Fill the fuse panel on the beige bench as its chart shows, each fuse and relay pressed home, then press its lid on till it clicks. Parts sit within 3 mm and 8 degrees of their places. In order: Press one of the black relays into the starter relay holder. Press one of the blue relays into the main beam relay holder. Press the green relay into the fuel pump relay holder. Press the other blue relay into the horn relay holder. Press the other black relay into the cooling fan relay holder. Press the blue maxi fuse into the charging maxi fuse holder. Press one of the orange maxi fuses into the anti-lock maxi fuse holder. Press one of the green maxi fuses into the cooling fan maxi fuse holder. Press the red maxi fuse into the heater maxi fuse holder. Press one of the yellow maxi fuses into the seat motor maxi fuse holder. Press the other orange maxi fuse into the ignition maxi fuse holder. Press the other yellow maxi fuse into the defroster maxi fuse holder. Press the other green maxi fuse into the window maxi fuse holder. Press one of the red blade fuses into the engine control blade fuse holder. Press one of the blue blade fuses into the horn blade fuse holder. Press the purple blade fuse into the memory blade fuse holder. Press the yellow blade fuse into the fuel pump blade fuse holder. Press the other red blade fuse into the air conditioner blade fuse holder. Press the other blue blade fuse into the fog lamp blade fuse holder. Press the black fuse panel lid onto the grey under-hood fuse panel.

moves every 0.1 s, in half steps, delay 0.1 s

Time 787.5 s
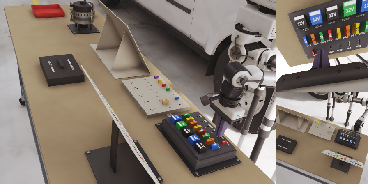C532 R584660451500600500459500591005e671613477

R500510500
R500512500
R499512502
R500514500
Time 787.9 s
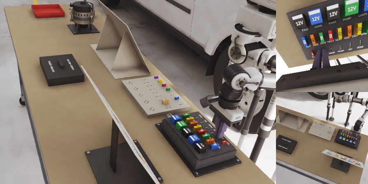C532 R584662451500600500459500591005e671614477

R500516500
R500520500
hold
hold
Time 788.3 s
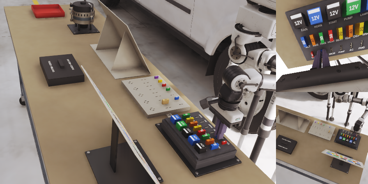C532 R584663451500600500459500591005e671615477

hold
R498506499
R498502499502500501510
R498500499500500500509
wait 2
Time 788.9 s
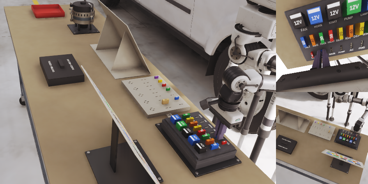C532 R584663451501600500459500591006e671615477

hold
hold
hold
hold
R498478504e498498499
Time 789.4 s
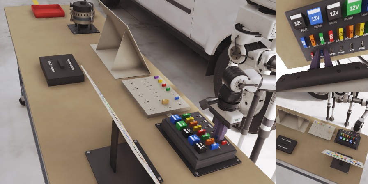C532 R584663451501600500459500591014e671615477

R495458513502500501503
R482464547
R466484582500500500500
R458494598
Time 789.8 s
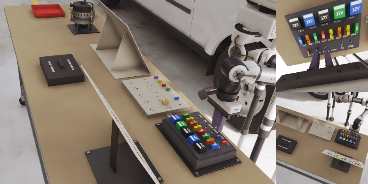C532 R580657461500600500459500591017e669612476

R456498601
R458500602
R458500602
R458500602
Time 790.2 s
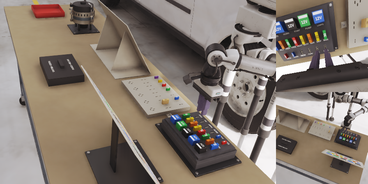C532 R570656486500600500459500591017e661609473

R458500602
R458500602
R456500601500500500500
R458500602e408482490
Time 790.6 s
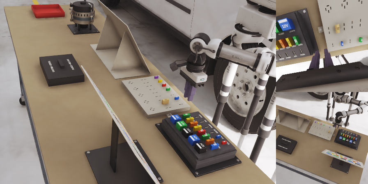C532 R560656509500600499459501591017e645603470

R458500602
R458500602
R456500601
R456500601
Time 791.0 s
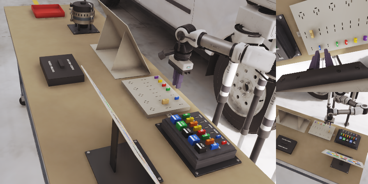C532 R551656531500600499459501591017e622598470

R456500601
R458502602
R459508600e387490543
R460518594
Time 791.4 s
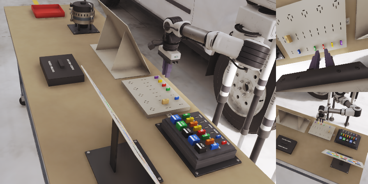C532 R543657551500600500459501591017e597593478

R464532585
R477540558
R488540527
R495524509
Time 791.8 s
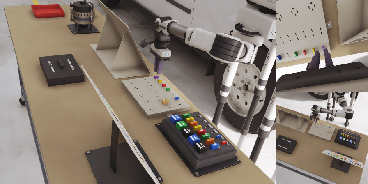C532 R538665564501600500459500591017e582594485

R499508502
hold
hold
R501510498
R500520500
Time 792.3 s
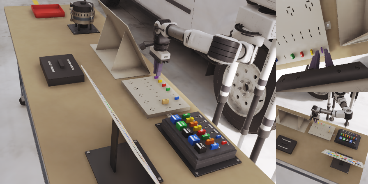C532 R538667564500600500459500591017e581595485

R500520500
R500514500
R500508500
hold
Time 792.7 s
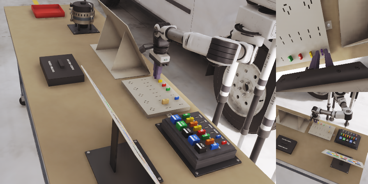C532 R538670564500600500459500591017e581597485

hold
R500500500500500500484
hold
hold
hold
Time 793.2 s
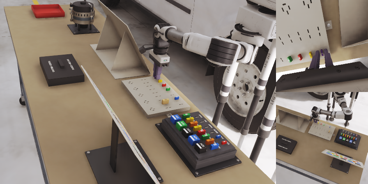C532 R538670564500600500459500591005e581597485

hold
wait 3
R500476500
R502452496
R510436476e535482485
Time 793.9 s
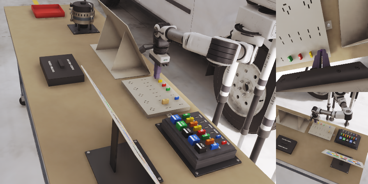C532 R538665564500600500459500591005e582594485

R519434451e551514463
R529452427e571530451
R538478410e592526449
R543492401e604524453
